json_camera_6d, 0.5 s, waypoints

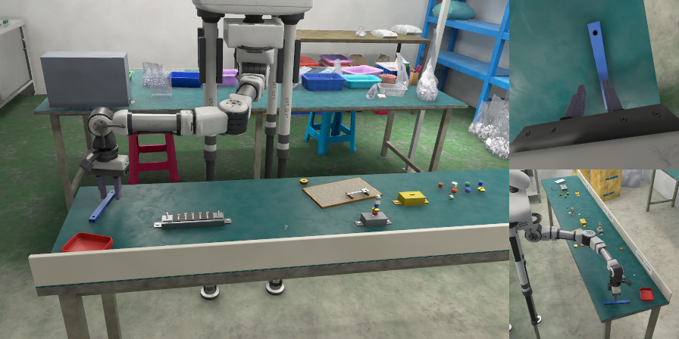R -419 74 1202, -4 90 44, -100 -6 3, 32. Base. Camera 1502, 4 -90 -44
{"arm": {"position": [-0.419, 0.074, 1.202], "rotation": [-0.059, 0.433, -0.900, -0.997, -0.064, 0.034], "gripper": 0.032}, "base": [0.000, 0.000, 0.000]}

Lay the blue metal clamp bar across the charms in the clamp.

{"arm": {"position": [-0.439, 0.084, 1.198], "rotation": [-0.071, 0.432, -0.899, -0.997, -0.069, 0.046], "gripper": 0.032}, "base": [0.000, 0.000, 0.000]}
